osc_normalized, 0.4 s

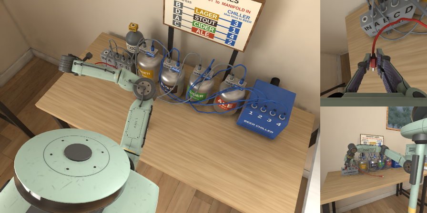R 657 471 932, 56 18 -81, -20 -91 -35, 15. Base. Camera 65 -249 1950, 47 23 -85, 46 -89 1

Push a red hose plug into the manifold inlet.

[0.508, 0.166, 0.018, -0.251, -0.714, 0.083, 0.99, 0.000, 0.000, 0.000]
